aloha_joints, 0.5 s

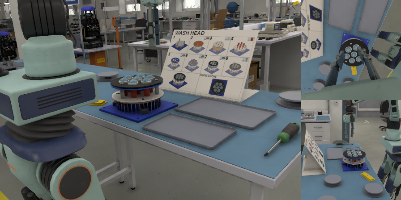R joints -64 33 -82 114 37 66 26, 435 2 263, 0 0 -100, -86 -51 0, 50. Torso joints 440. Base. Camera -334 -738 371, 67 68 -30, 70 -71 -6
[-1.116, 0.583, -1.428, 1.991, 0.638, 1.148, 0.459, 0.36, 0.440, 0.000, 0.000, 0.000]

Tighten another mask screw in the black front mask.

done
